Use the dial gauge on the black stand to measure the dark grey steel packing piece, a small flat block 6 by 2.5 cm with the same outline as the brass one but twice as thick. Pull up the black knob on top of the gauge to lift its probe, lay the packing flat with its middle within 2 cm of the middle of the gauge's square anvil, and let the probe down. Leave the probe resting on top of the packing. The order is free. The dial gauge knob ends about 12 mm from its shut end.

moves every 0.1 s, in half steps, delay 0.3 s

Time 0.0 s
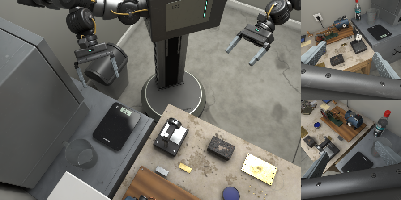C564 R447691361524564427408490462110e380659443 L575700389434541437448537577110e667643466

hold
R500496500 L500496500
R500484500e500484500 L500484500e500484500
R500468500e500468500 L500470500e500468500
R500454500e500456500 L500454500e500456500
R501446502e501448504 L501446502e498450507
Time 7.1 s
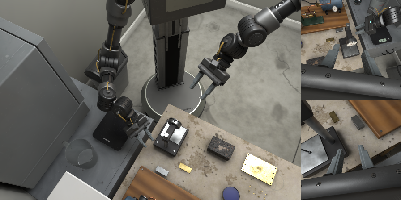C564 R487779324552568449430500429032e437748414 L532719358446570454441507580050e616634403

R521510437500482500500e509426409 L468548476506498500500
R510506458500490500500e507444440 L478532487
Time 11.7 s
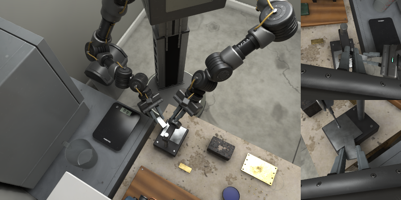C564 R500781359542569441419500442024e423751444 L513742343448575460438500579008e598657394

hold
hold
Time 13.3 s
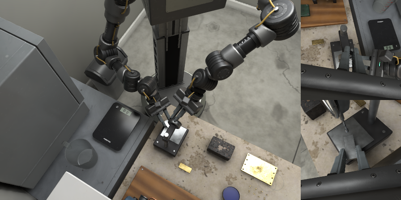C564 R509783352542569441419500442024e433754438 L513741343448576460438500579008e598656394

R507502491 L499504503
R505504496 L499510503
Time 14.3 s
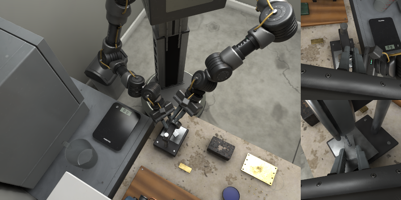C564 R512784347542569441419500442024e436755434 L513744343448576459438500579008e598658394

hold
R500502500500500500519 L499500503500500500516
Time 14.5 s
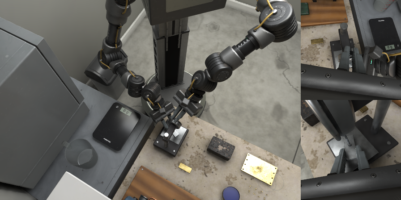C564 R512784347542569441419500442024e436755434 L513744343448576459438500579008e598658394

hold
hold
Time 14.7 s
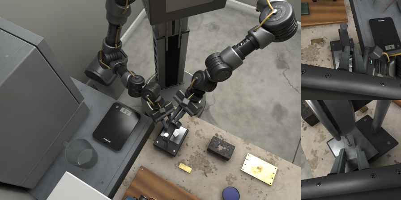C564 R512784347542569441419500442024e436755434 L513744343448576459438500579008e598658394

hold
hold
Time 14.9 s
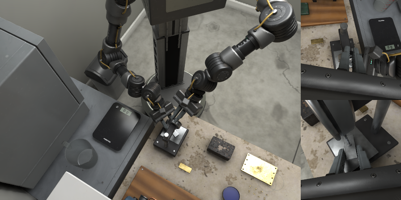C564 R512785347542569441419500442042e436755434 L513744343448575459438500579009e598658394

hold
R499498503 L503498501
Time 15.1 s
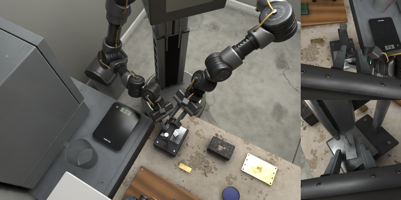C564 R512785347542569441419500442043e436755434 L513744344448575460438500579024e597658394

R492494512 L508488505
R480486527 L518474513500500500504
R466472547 L531454525
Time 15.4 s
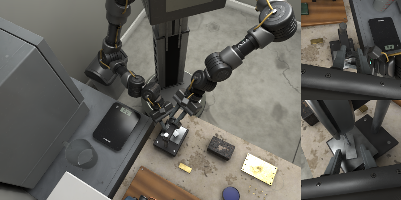C564 R512785347542569441419500442043e436755434 L513744344448576460438500579024e598658394

R459460562e447486537 L540438534500500500511
R454448566e438476529 L547428540
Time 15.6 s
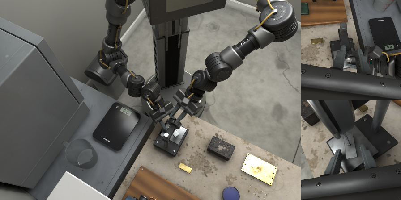C564 R511784348542569441419500442043e434754435 L514743344448576460438500579024e600656394

R455442564 L547428540500500500508
R459442556 L545436535
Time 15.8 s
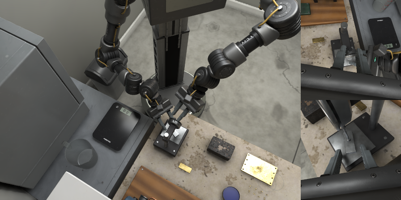C564 R507781353542569441419500442043e429753439 L517738347449576460438500579033e605651396

R468450546 L536448527502500499507e537446525
R476460532 L527460520
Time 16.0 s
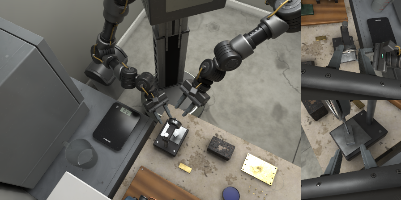C564 R503775360542568440419500442043e422750441 L522730351448575459438500578041e610644398

R484472521502500499500 L518474515
R493486509 L510486509
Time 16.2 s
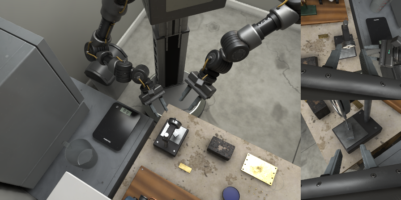C564 R499769365542568440419499442043e415745439 L526724354448575459438500578049e614639400

R497494503
hold
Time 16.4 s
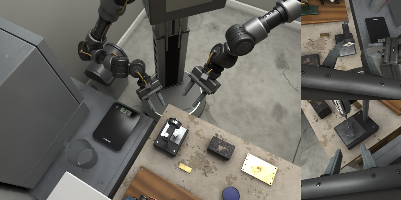C564 R497766369542568441419500442043e411742436 L528720356449576459438500578050e616636402

hold
hold
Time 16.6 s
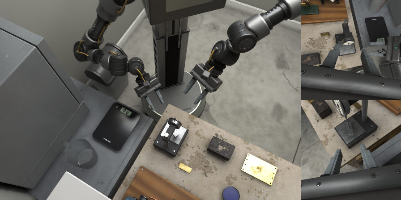C564 R496765369542569441418500442043e410741435 L529719357449576460438500578050e617635402

hold
hold
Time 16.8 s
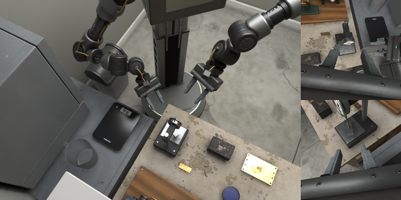C564 R496764369542569441419500442043e410740435 L530719357449576460438500578050e617635402

hold
hold
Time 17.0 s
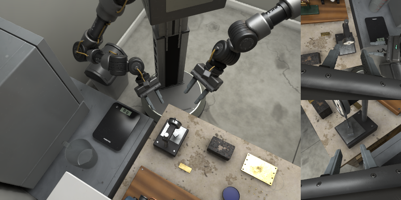C564 R496764369542569441419500442043e410740435 L529719357449576460438500578050e617635402

hold
hold
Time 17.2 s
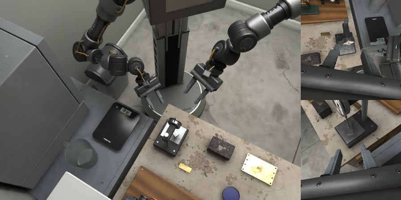C564 R496764369542569441419500442043e410740435 L529719357449576460438500578050e617635402

hold
hold
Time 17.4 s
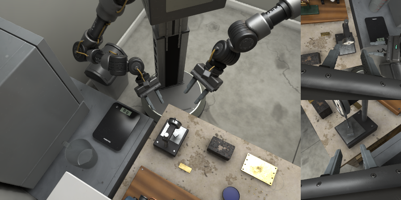C564 R496764369542569441419500442043e410740435 L529719357449576460438500578050e617635402

hold
hold
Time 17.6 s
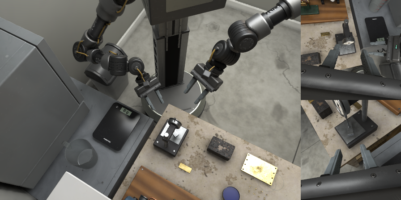C564 R496764369542569441419500442043e410740435 L529719357449576460438500578050e617635402

done
